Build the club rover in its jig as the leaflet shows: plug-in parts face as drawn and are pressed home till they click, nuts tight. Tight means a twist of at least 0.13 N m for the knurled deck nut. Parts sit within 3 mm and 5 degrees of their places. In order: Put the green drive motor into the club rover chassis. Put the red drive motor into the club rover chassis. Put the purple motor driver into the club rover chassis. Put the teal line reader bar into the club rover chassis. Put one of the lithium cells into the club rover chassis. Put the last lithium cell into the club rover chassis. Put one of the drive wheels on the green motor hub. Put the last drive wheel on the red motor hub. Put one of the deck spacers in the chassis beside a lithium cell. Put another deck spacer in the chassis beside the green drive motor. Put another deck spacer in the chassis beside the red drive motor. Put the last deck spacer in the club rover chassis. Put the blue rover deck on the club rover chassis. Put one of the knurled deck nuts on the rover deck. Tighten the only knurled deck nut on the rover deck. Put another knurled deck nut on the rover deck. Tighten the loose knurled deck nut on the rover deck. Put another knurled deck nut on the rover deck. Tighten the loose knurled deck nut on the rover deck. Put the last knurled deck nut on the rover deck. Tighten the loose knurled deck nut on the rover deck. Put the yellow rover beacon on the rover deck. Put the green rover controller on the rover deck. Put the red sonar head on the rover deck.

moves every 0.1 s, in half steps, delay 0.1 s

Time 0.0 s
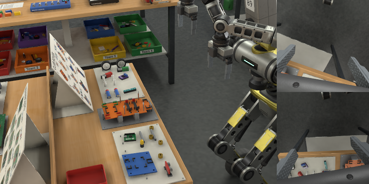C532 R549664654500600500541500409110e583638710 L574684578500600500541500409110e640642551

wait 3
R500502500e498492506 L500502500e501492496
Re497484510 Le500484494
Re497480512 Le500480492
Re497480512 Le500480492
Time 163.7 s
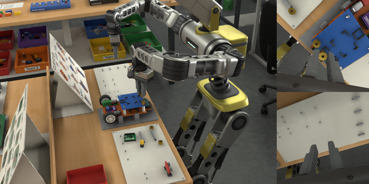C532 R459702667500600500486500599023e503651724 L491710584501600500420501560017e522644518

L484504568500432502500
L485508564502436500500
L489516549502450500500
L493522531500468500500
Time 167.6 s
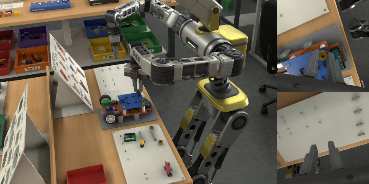C532 R459702667500600500486500599023e503651724 L488717601500600500588500453017e512655533

L498504500500612500500e500500502
L498504500500612500500
L498504500500612502500
L498504500500612502500
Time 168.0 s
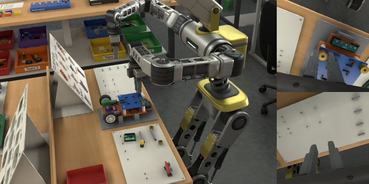C532 R459702667500600500486500599023e503651724 L488717601500600500527500404017e512656533

L498504500500612500500
L498504500500612500500
L498504500500610500500
L498504500500604500500
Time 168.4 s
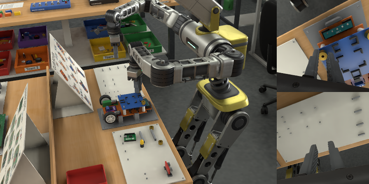C532 R459702667500600500486500599023e503651724 L488717601500600500457500410017e512657533

L500504500500566500500
L500504500500526500500
hold
hold
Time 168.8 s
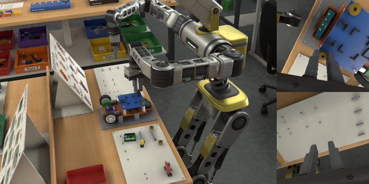C532 R459702667500600500486500599023e503651724 L488717601500600500414500448017e512658533

L500504500500500500510
L500504500500500500508
hold
hold
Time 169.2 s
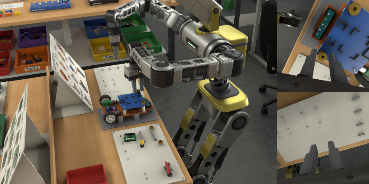C532 R459702667500600500486500599023e503651724 L488717601500600500414500449027e512658533

L500500500500492500500
L498500500500454500500
L498500500500412500500
L500498500500392500500
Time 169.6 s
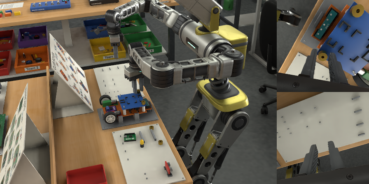C532 R459702667500600500486500599023e503651724 L487717601500600500422500438025e512658533

L500500500500386500500
L500500500500386500500e499490504
L500500500500386500500
L500500500500386500500
